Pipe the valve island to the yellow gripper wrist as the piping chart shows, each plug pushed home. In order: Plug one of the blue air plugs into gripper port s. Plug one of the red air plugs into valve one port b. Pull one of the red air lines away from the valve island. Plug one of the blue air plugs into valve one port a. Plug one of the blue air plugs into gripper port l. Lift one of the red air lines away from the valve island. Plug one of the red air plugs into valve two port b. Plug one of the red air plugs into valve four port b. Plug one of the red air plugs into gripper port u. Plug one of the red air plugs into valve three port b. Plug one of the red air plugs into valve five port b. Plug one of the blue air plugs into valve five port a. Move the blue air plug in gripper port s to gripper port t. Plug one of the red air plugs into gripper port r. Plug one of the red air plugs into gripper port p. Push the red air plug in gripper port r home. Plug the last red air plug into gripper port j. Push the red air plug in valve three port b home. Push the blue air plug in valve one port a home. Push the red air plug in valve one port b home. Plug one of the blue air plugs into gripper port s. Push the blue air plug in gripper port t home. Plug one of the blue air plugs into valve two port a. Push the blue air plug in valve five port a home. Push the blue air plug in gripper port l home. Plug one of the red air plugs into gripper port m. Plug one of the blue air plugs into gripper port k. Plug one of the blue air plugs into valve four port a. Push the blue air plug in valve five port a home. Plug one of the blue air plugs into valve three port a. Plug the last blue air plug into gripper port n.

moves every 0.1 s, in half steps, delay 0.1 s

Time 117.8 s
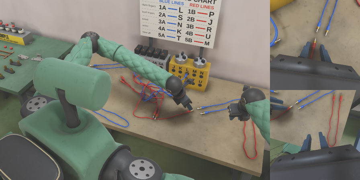C540 R605727464499591542600500503027e622694317 L563758515545587519538500407035e430681564

hold
hold
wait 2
L496496502
hold
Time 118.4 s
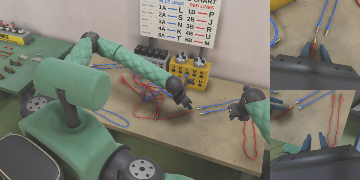C540 R605727464499591542600500503027e622694317 L563758516545587519538500407035e430682564

hold
hold
L500512500499502498500
L504528503499504498500
L502530504
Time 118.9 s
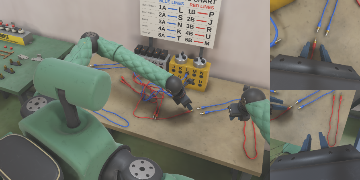C540 R605727464499591542600500503027e622694317 L563760516546587518537500407035e429684565

L501520502
L500514500
L499514498
L497514499
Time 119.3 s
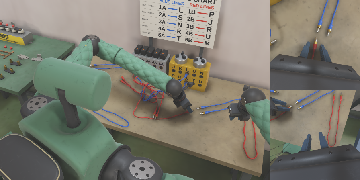C540 R605727464499591542600500503027e622694317 L564765516546587518536500407035e430687564

L498514501
L498508501
L497504499
hold
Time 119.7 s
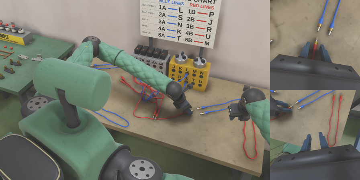C540 R605727464499591542600500503027e622694317 L564767516546587518536500407035e430688564

hold
L497496499500502500466
hold
hold
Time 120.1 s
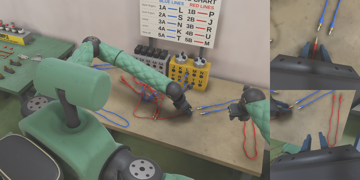C540 R605727464499591542600500503027e622694317 L564768516546587517535500407024e430688564

hold
hold
hold
hold
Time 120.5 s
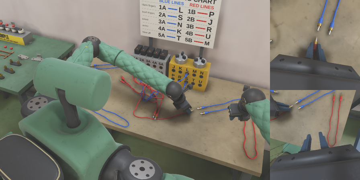C540 R605727464499591542600500503027e622694317 L564768516546587517535500407013e430688564

hold
hold
L497498499
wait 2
L495474498e506484499
L494448501500498500500
L501434511502488499500
L508438523500476500500
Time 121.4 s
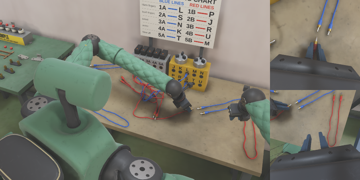C540 R605727464499591542600500503027e622694317 L564761517546587518537500407013e430683565

L522452543500460500500e533482491
L533472562500448500500e549492488
Re502502508 L539482568502442499500e556502483
L537486569502442499500e561502480
